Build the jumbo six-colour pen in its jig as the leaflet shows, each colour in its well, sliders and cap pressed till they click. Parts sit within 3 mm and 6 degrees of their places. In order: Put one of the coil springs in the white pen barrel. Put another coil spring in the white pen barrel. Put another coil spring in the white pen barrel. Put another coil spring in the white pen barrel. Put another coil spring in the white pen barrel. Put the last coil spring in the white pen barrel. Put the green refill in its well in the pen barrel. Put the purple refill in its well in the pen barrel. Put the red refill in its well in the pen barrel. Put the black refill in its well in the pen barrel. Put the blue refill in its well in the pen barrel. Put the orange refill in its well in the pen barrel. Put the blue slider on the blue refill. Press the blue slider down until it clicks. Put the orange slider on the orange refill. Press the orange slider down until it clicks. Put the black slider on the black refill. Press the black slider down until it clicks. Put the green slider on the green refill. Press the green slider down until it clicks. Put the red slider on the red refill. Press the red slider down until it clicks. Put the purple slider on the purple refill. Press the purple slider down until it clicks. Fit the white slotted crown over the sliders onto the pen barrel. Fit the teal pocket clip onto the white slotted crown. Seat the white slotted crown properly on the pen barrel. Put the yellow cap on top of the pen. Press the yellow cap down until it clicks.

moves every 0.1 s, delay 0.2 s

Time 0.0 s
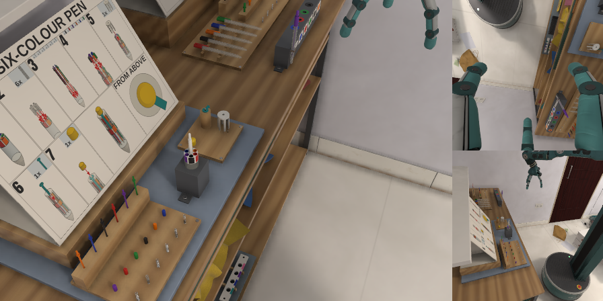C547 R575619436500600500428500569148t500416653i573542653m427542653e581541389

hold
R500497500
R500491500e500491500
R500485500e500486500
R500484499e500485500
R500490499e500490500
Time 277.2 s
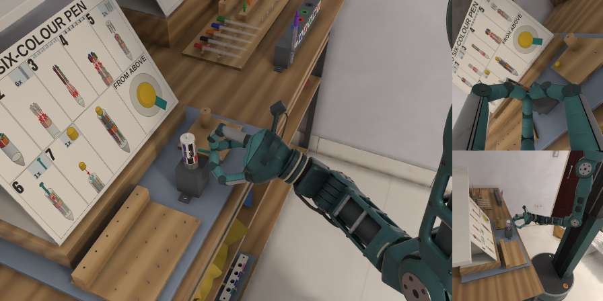C547 R494663399416531544534594500008t500488636i510506637m489506637e570638316

R499493499496494483500
R498493499495494484500
R497494499495493484500
R497494498496493483500
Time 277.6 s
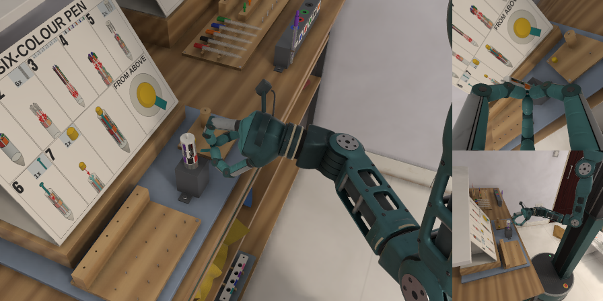C547 R494661399423554535557582499008t500488636i510506637m489506637e569638316

R497493498496494483500
R497493498495494483500
R497494498495494483500
R497494498496494483500
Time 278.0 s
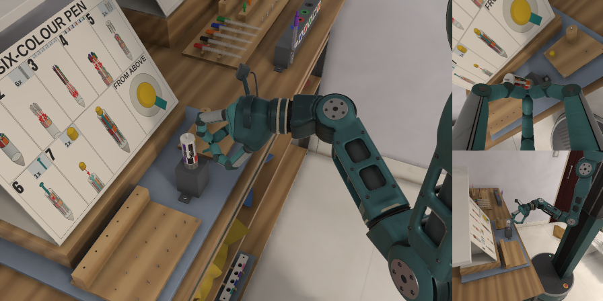C547 R493658398438575523578563501008t500488636i510506637m489506637e566639326

R497494498496494483500
R496493498495494483500
R496493498495493483500
R496494498496493483500
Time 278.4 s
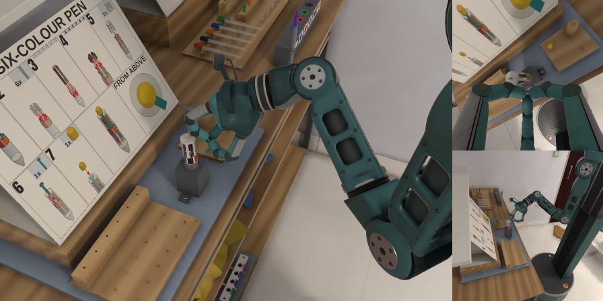C547 R492656396458590514591542506008t500488636i510506637m489506637e560639339

R496494498496494484500
R496494498495494484500
R497494498496494484500
R497494499497495486500
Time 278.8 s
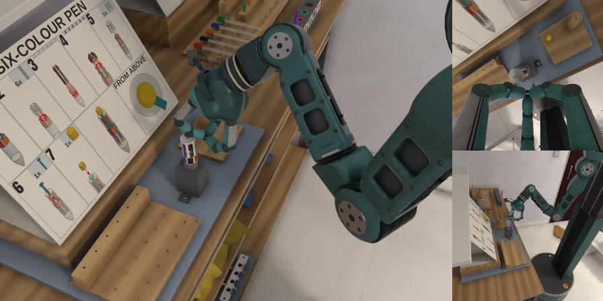C547 R491653395481598505597519513008t500488636i510506637m489506637e550636351

R497495499497496489500
R498497499498498494500
hold
hold
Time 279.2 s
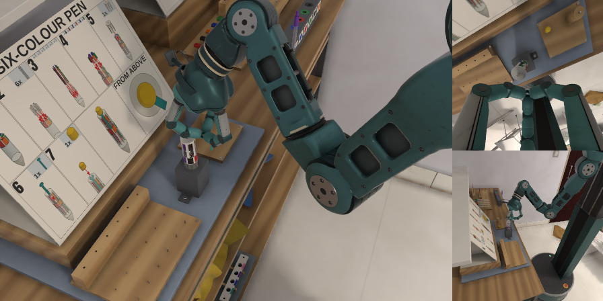C547 R490651395499600500598501519008t500488636i510506637m489506637e542633357

hold
hold
hold
hold
